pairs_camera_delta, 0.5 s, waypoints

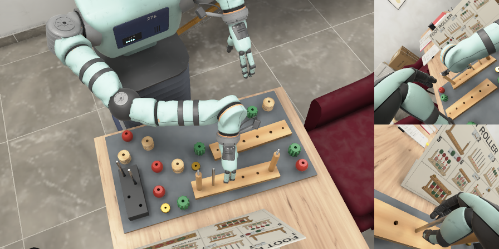R 125 140 1058, 5 50 86, -10 86 -49, 22, tips 13 22 104, 18 57 106, 3 57 105. L 138 -171 976, 5 50 86, -44 -77 47, 81, tips 13 10 103, 18 -89 104, 3 -90 105. Camera 1077, -5 -50 -86

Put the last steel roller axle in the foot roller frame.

R: position x=-15 y=-50 z=-86 rotation rx=-0.2 ry=+0.2 rz=+0.2 grip=+1 thumb thumb_x=+0 thumb_y=+1 thumb_z=+0 index index_x=+0 index_y=+0 index_z=+0 middle middle_x=+0 middle_y=+0 middle_z=+0 | L: position x=-1 y=-1 z=+0 rotation rx=+0.0 ry=+0.1 rz=-0.1
